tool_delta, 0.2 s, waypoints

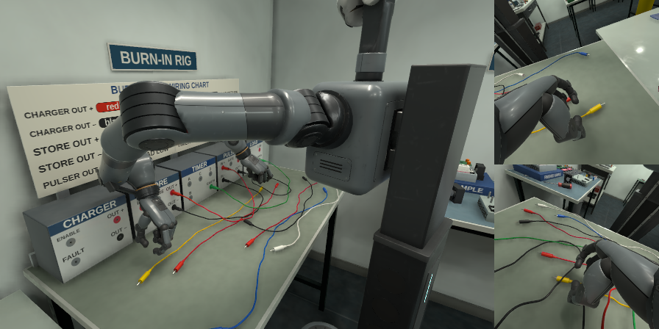R 52 439 1048, 5 94 34, 86 14 -49, 13, tips 17 26 108, 26 67 109, 6 43 75, -13 41 66. L -250 437 576, -25 94 -22, -92 -17 35, 12, tips 17 -27 108, 26 -66 109, 6 -44 75, -13 -40 67. Base. Camera 495, 0 33 94, 100 0 0

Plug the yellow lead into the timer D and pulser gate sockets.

R495503503499500503499t499500500i500500500m500500500r500500500 L502497509504503495501t500500500i500499500m500500500r500500500 B500500500
